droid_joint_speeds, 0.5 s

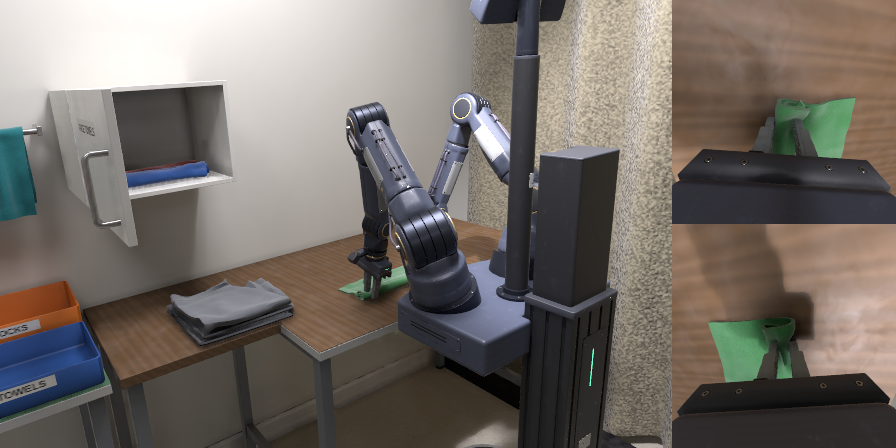R joints -13 49 -8 119 -76 15 -10, 424 -138 24, 19 1 -98, -98 -3 -19, 16. L joints -26 54 -12 116 -66 14 -7, 421 82 23, 20 0 -98, 98 2 20, 27. Torso joints 537. Base. Camera -718 958 665, 80 -53 -28, -57 -82 -6

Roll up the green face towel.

[0.00, 0.00, 0.00, 0.00, 0.00, 0.00, 0.00, 0.88, -0.01, 0.00, 0.00, 0.00, 0.00, 0.00, 0.01, 0.82, 0.000, 0.000, 0.000, 0.000]
